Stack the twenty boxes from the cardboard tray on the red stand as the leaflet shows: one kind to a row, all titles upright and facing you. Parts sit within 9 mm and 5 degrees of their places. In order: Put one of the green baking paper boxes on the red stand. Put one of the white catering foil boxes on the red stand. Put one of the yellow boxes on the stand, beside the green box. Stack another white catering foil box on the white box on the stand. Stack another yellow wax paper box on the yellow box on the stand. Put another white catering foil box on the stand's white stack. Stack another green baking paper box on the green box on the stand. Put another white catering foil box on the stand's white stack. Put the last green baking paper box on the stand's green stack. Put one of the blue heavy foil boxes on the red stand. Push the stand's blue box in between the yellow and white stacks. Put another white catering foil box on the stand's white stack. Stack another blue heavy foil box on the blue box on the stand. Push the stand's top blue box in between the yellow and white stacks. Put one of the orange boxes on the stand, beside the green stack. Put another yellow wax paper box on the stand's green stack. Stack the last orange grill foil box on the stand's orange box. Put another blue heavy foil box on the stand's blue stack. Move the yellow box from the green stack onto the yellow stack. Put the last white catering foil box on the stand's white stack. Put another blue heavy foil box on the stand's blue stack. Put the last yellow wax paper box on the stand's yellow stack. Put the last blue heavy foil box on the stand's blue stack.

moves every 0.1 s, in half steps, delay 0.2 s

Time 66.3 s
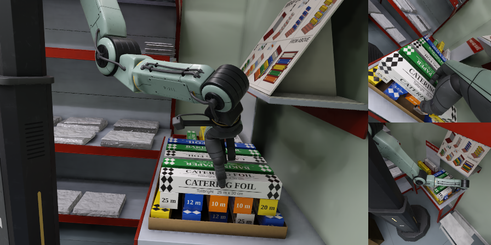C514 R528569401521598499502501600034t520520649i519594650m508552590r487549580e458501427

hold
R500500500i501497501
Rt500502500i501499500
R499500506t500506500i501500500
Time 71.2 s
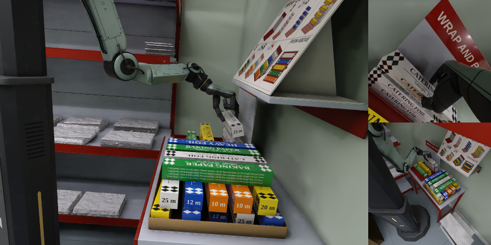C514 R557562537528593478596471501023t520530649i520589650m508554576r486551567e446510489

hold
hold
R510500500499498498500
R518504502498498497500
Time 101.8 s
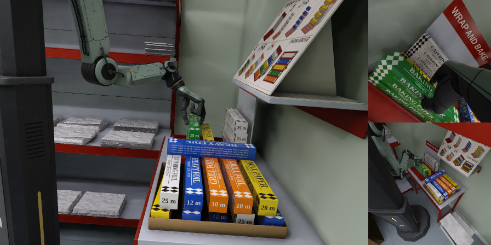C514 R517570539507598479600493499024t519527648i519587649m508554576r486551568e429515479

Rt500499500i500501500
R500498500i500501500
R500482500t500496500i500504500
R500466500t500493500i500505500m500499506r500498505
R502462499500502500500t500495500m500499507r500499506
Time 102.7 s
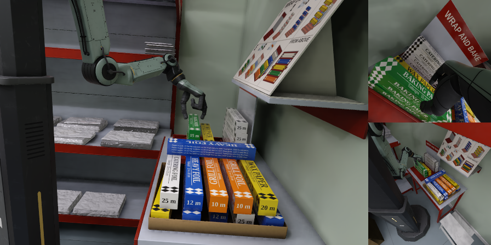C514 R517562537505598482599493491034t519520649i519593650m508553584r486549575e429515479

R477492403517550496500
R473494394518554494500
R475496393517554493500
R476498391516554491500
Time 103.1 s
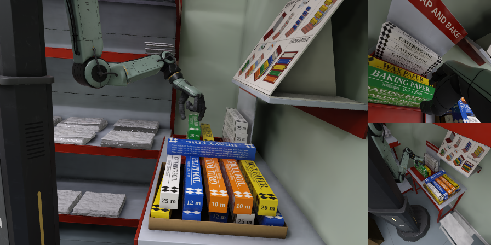C514 R512560517504600494589494454034t519519649i519593650m508553589r486549579e422517469

R476500391513554491500
R479502395511554492500
R480504399511554492500
R483506404509556491500
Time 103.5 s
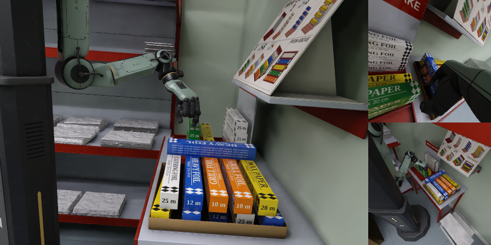C514 R507560494510599504563497422034t519519649i519593650m508553589r486549579e412517460

R486506409506556491500
R489508419505556489500
R493510431503554488500
R495510452500546490500
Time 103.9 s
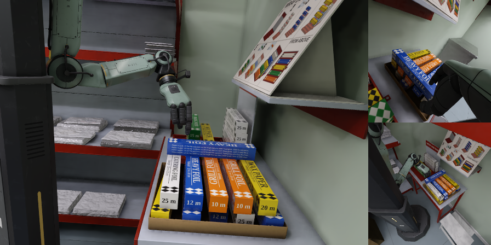C514 R505561476518598505530500405034t519519649i519593650m508553589r486549579e408517458

R497508472500536493500
R500506490499520496500
R502502499
R500500500
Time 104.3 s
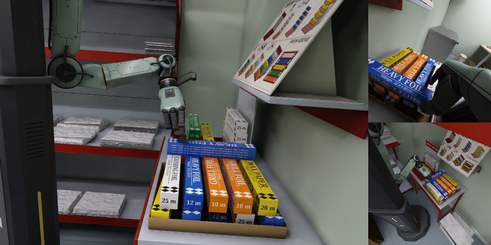C514 R504563467526597501499501400034t519519649i519593650m508553589r486549579e408517460

hold
R500504500
R500518500
R500534500
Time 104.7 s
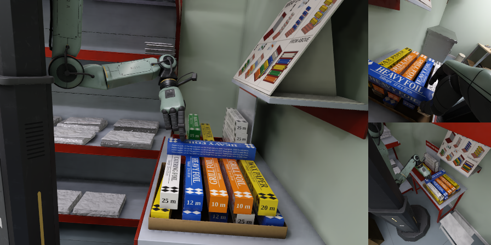C514 R504563467526597500498500400034t519519649i519593650m508553589r486549579e408517460

R498540501498502501500
R498538501
R500530500
R500522500
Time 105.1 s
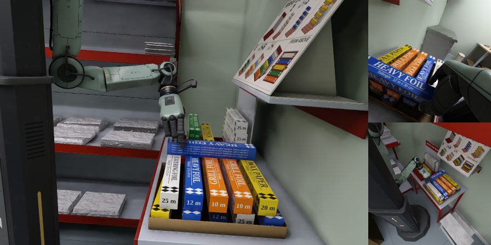C514 R504571467525597499498499400034t519519649i519593650m508553589r486549579e409517460

R500512500
hold
R500500500
hold
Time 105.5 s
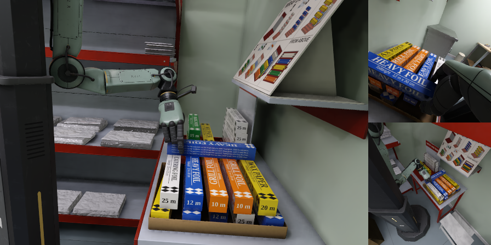C514 R504574467525597499498500400034t519519649i519593650m508553589r486549579e409517460

Rt500502500i500499500
Rt500505500i500496500
hold
Rt500504500i500496500
Rt500504500i500496500
Ri500496500
Rt500499500i500496500
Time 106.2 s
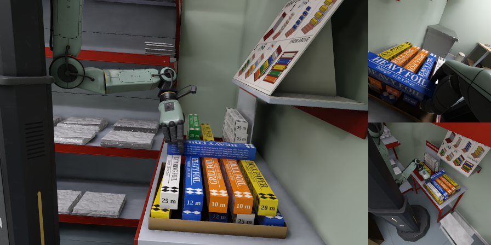C514 R504574467525597499498500400026t519525649i519588650m508553589r486549579e409517460

Rt501504499
Rt501513498i502489498m500500497r500500497
Rt502521496i503482496m500500496
R500496500t502521495i503480495r500500496
R500478500t502522495i503479495m500500496r500500497
R501454502500498500500m500500496r500500497
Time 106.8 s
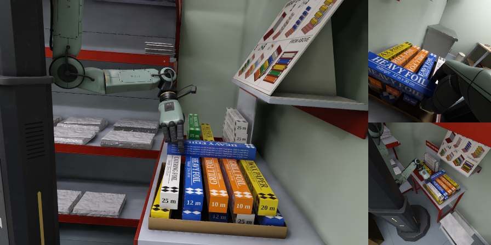C514 R504574467525597499498500400024t520527649i520586650m508553586r486549577e409517460

R503432510500490500500m500500496r500501497
R506412518500482500500t501522495i503479495m500500496r500501497
R503394522500472500500
R502384520500462500500m500500496r500501497
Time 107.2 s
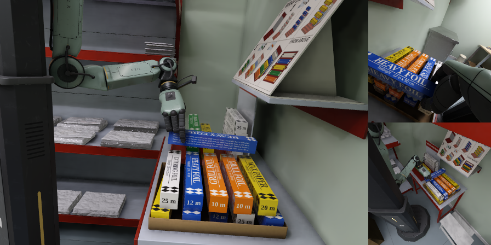C514 R504563468525597500503500400023t520526649i520586650m508553581r486550573e409517460

R504392519502452499500
R507408517502446499500
R516436518502444499500t499523494m500501498r500501497
R525462521502444499500
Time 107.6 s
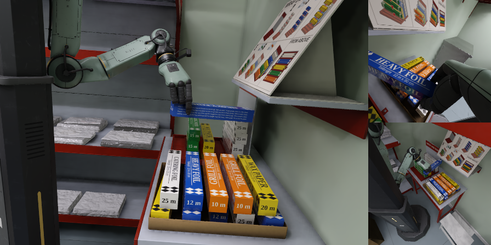C514 R505537474521597510539501408024t521526649i520585650m508553577r486551571e407517459

R536488523502444499500
R547510528502444499500
R558534533503444498500
R567552536504444495500
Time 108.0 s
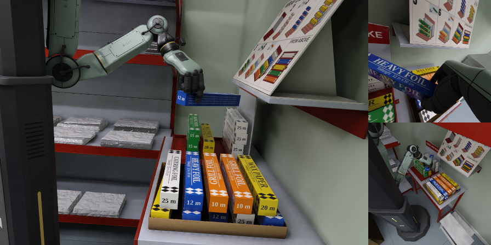C514 R512533479514597518574502433024t520526649i520585650m508554575r486552568e407517461

R575570540504446495500
R579582542505448497500
R582586542505452497500
R577584539504456495500
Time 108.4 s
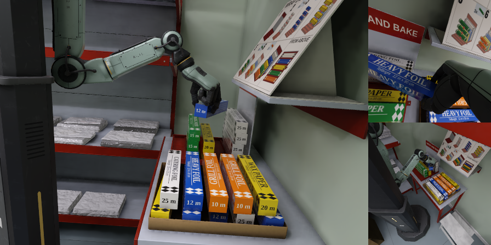C514 R528548488505597524595502470024t519526649i520585650m508554575r486552568e414517464

R560568529504466495500
R541548520505476497500
R520524510
R505506504503498498500
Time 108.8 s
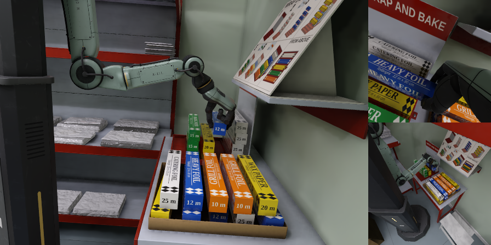C514 R541563495500597525600501497024t519526649i520585650m508554575r486552568e426517465

hold
hold
hold
hold
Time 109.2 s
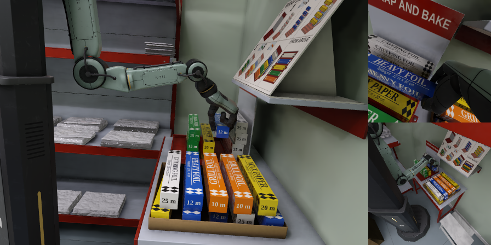C514 R542563496500597526600500498024t519526649i520585650m508554575r486552568e427517465

R518504502502500499500
R534512503498498497500
R528524502
R513540501
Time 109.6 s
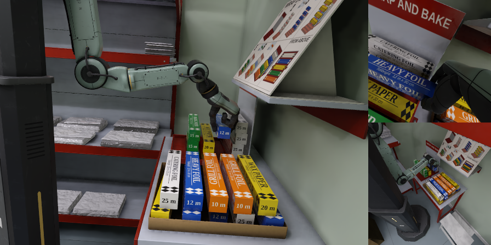C514 R545564496501597526600500498024t519527649i520585650m508554575r486552568e428517466

R503554500
R500562500
R497566500
R498566501
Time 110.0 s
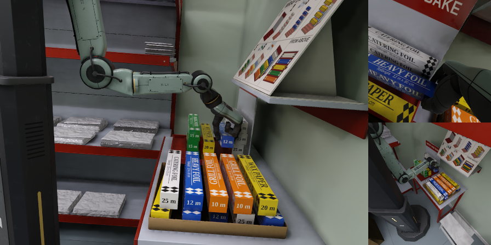C514 R548577496501597524600499499024t519526649i520585650m508554575r486552568e432516466

R500556500
R500540500
R497528500
R497520500
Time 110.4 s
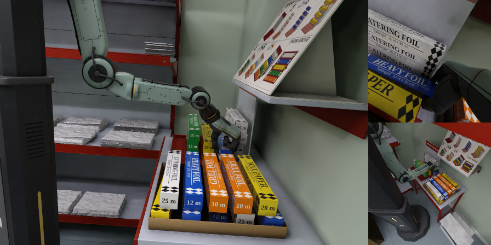C514 R548589496501597524600499499024t519526649i520585650m508554575r486552568e434516466

hold
R500500500
hold
hold
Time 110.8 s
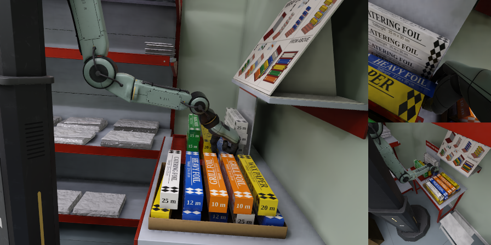C514 R548592496501597524600499499024t519527649i520585650m508554575r486552568e434516467

R500504500500500500500t501511498i502489498
Rt500501500i500499500
Rt500499500i500501500
R500506500i500501500
Rt500499500i500501500
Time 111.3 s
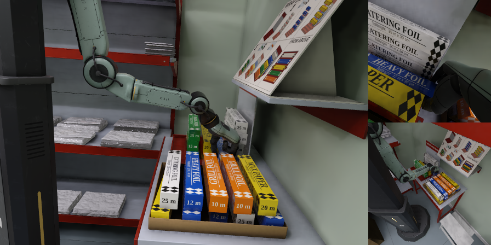C514 R548592496502597524600499499026t519525649i519587650m508554575r486552568e434516467

Ri500501500
R498504501t500496500i500505500m500500501r500500501
R497502500t500494500i500505500m500499506r500499503
R498498494496500501500t500495500m500498509r501496507
R498496484487500502500t500498500m500498509r501497512
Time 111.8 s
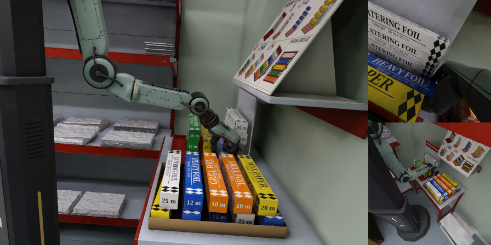C514 R548592496502597524600498499029t519523649i519589650m508554576r486552568e434516467

R497494472478500503500t500501500m499500507
R499490464472502503500m499501505
R499490461467502502500r500500501
R498492460467500502500m500500502
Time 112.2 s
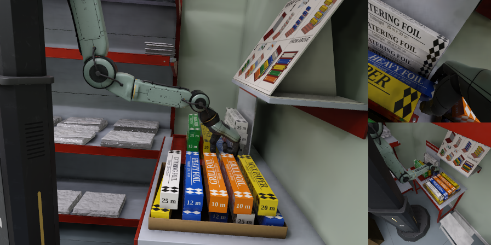C514 R547591491501599512600500499034t519519649i519592650m508552587r487548580e434516467

R499492464471500501500
R499492471477500502500
R501496484484500502500
hold
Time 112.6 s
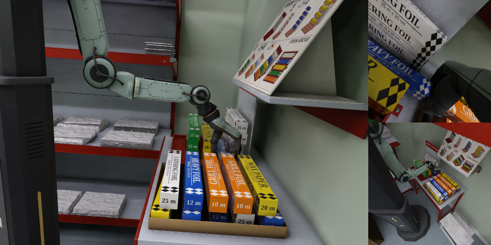C514 R547589483500600492600500498034t519520649i520593650m508552589r487548580e434516467

R500500500
hold
Rt500502500i500498500
Rt500505500i500495500
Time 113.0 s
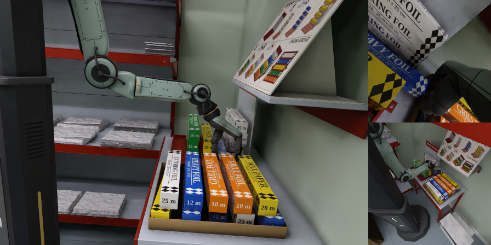C514 R547589480499599485600500498034t519520649i520593650m508552589r487548580e434516468

Rt500509500i500491500
Rt500511500i500490500
Rt500511500i501489500
Rt500501500i500498500
Rt500507498i501491498m500500498r500500498
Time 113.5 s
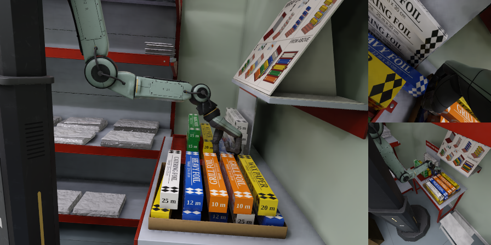C514 R547589480499599485600500498017t519531649i520582650m508552589r487548580e434516468

Rt500501500i500497500m500500501r499500500
Rt500504500i500496500m500500501
Rt500499501i500502501r500500501
Rt501508498i501492498m500500498r500500499
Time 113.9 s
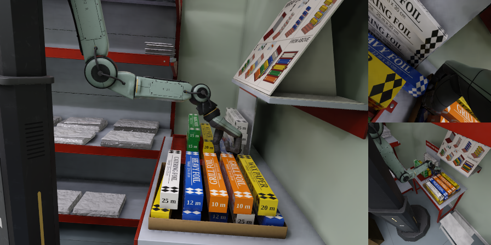C514 R547589480499599485600500498010t519535649i521577650m508552590r486548580e434516468

Rt500501500i500499500m500501500r501500500
Rt500504499i500496499m500500499
R501498504t500508498i501493498m500500497r500500497
R501496512502500499500t500499501i500502501m500500501r499500500
R501500519512500499500r500500501
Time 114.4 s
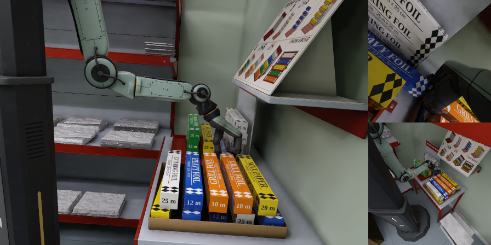C514 R547589480499599485600500498006t520538648i521574649m508553589r487548579e434516468

R501504526524500500500i499507502r500500502
R500506532534500500500
R500508534539500499500i500502500
R501506529536500499500
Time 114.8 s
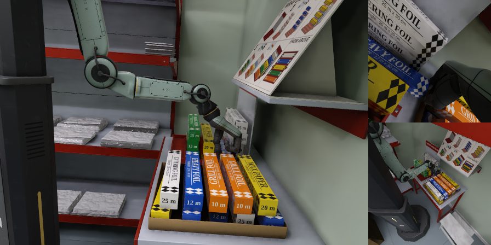C514 R548589485500600494600500498007t520538649i521575650m508553590r487548580e434516468

R501504522528500497500i499500500
R499502513514500500500t500499500i500499500
Ri500499500
hold
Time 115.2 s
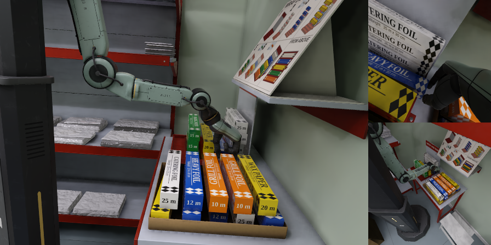C514 R548590492500598519600500498008t519537649i521577650m508553590r487548580e434516466

R500500500
R498500501502500499500
R495502506514500500500
R493504510524500500500
R493506515519500499500
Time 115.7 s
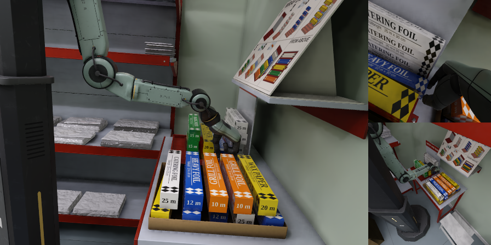C514 R547590493500597523600500498009t519536649i521576650m508553590r487548580e433516466

R497504517510500500500
R499502513
hold
hold
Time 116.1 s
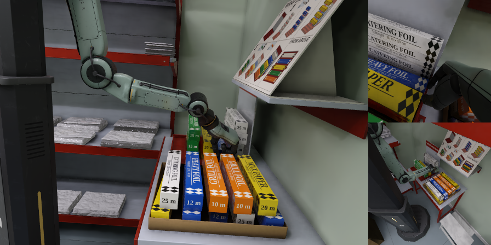C514 R546591497500594534600500498009t519536649i521576650m508553590r487548580e433516466

R498500501
R499500498t500499500
R505494487t500496500i499504500
R505484472t500492499i498508499
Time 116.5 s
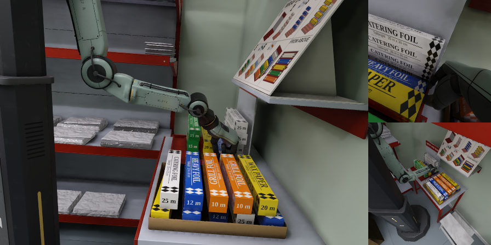C514 R546591497500594534600500498009t519536649i521576650m508553590r487548580e433516466

R490468463t500490500i498511500
R467458454t500489500i499511500
R448446444499500498500t500491500i499509500
R432442433498500497500i500506500
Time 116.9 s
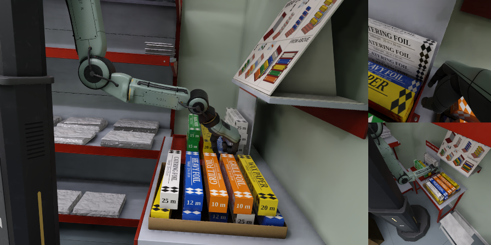C514 R544584489500594534600500498025t519526649i519587650m508553590r487548580e429517464

R427448422497500495500
R427460415494500495500i500501500
R426476410491500494500
R425488409490500493500
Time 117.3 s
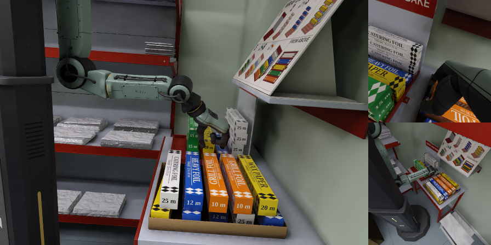C514 R531574474504594532600496498033t519521649i519592650m508553590r487548580e415517464

R426496413488500494500
R426500417489500495500
R430504422492500499500
R433508427493500500500
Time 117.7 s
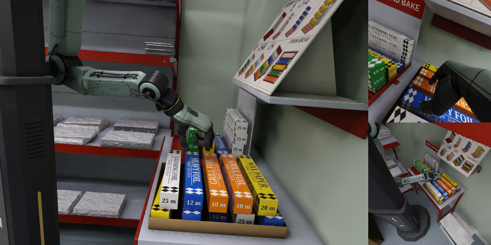C514 R513571452511596525599489498033t519520649i519593650m508553590r487548580e400515473

R438508434494500502500
R445510444
R457512457
R479508478
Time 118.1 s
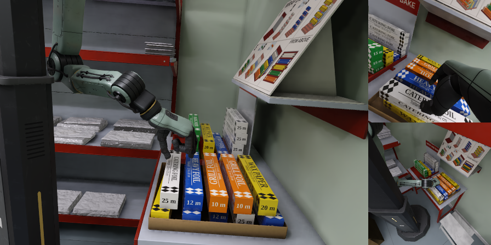C514 R499573438511597522599489498033t519520649i519593650m508553590r487548580e401515480

hold
hold
hold
R499516498498502501500
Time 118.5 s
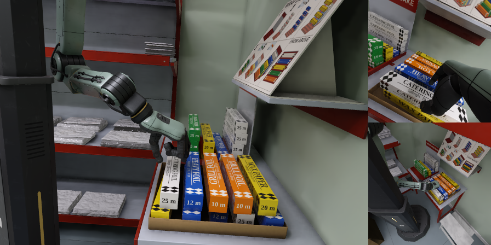C514 R497574435511597521599489499033t519520649i519593650m508553590r487548580e402515481

R499530498
R497530500
R496522498497500500500
R494518499
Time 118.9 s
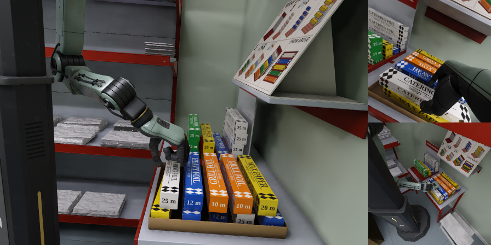C514 R496578435510597521599490498033t519520649i519593650m508553590r487548580e402515481

R491514501
R488512501
R490512500i500497500
R494508499
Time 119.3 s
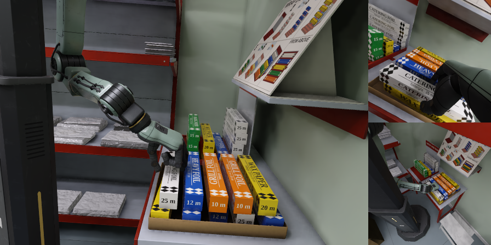C514 R495582435510597520599490498034t519520649i519595650m508553590r487548580e402515482

R497502500
Ri500496500
Ri501496499
R500500500t500501500i500498500
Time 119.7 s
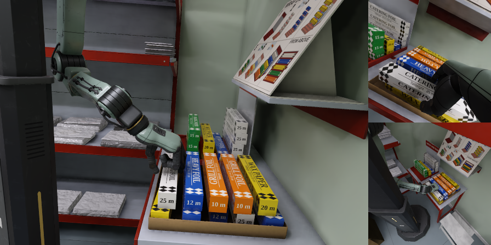C514 R494583435510597520599490498034t519520649i519594650m508553590r487548580e402514482

R506500501t500505500i501500500
R510500500i500501500
Rt500504500
Rt500503500
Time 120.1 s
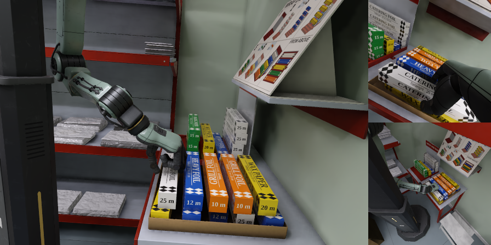C514 R495583435510598520599490498030t519523649i520594650m508553590r487548580e402515481

R500500500t500503500
Rt500503500
Rt500503500
Rt500503500
Rt500501500i500497500m500500499
R500496500t501506499i501492500m500500497r500500498
R502478503t501512497i502486498m500499496r500500496
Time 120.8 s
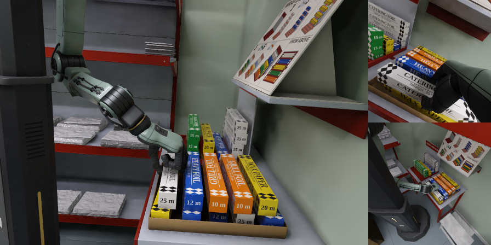C514 R495583435510598520599490498026t520528649i520594650m508553590r487548580e402515481

R504456509t501515497i502486498m500500496
R514430530t501517496i501484497m500500496r500500496
R522410551501500502500m500500496r500500497
R527408565m500500496r500500497
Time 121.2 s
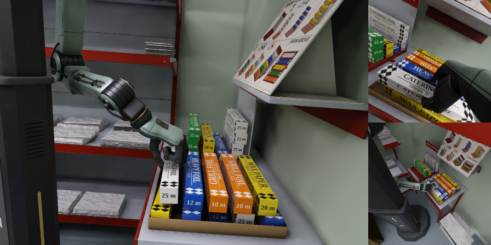C514 R497574438510598519599490498022t519529648i520589650m508553585r487548575e399514482

R533416570501500502500m500500496r500501497
R537428572500500500500m500500496r500501497
R538438571
R538444571499498498500m500501497r500501497
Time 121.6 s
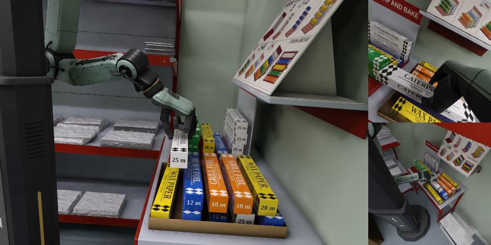C514 R503555453509598519600492498022t519530648i519589650m508553580r487549571e393513477

R540450570
R541456571499500496500
R544460575500500493500m500501499r500502499
R549462578500498493500
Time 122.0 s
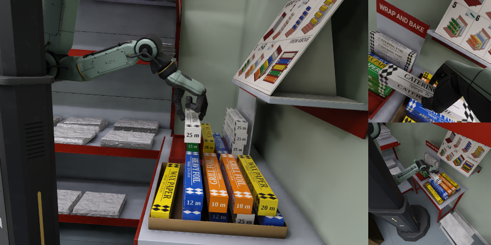C514 R512545469509598517600491498022t519530648i519589650m508553577r487550568e395515468

R551466582500498493500
R557472590500500490500
R563476598501500487500
R566482603500498486500
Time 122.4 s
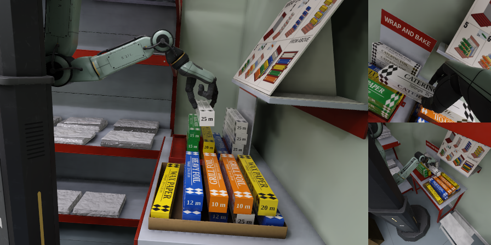C514 R522538484514598516599486499023t519530648i519589650m508554576r487552568e402516463

R567488604501498484500
R570496605503498483500
R572504604504500482500
R572512601504500482500
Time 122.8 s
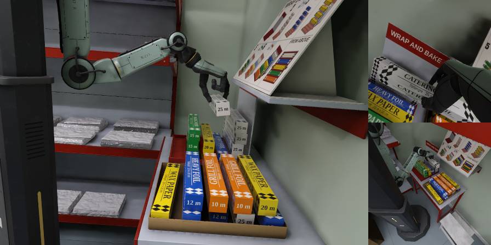C514 R539535510525595516597474499023t519530648i519589650m508554576r487552568e421517466

R571518599506498484500
R560518585505498487500
R547516565503500490500
R526510536503500493500
